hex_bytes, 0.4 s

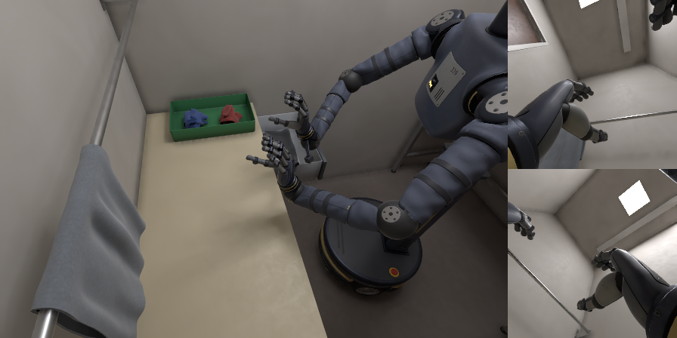R 86 529 697, -90 -43 -4, 43 -88 -18, 83, tips 15 -2 125, 21 95 126, 4 96 125, -12 96 122, -28 97 106. L 14 529 518, -88 -46 10, -44 88 18, 83, tips 15 3 124, 21 -96 126, 4 -96 125, -13 -96 122, -28 -97 106. Base. Camera 1636, 0 76 65, 100 0 0

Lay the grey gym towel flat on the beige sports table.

80880180680080080023E8008008008008008008008008008008008008008008007F67F97F580080080021E800800800800800800800800800800800800800800800B5B859AC1
